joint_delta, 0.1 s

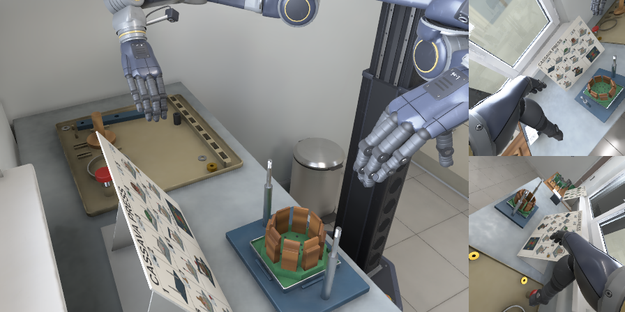R joints 49 95 -82 74 122 -74 -59, 544 -194 264, 8 -1 -100, 16 99 0, 96, tips 15 -24 116, 21 119 116, 4 119 118, -12 119 114, -28 116 93. L joints 72 87 -42 88 94 -102 -12, 446 372 392, 0 0 -100, -88 48 0, 96, tips 15 12 123, 21 -106 124, 4 -106 125, -13 -107 122, -28 -104 102. Torso joints 604. Base. Camera 887 595 725, -48 -65 -59, -80 59 -1

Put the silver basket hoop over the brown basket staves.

R533507485445496517541500t500500500i500499500m500500500r500500500l500501499 B500500500
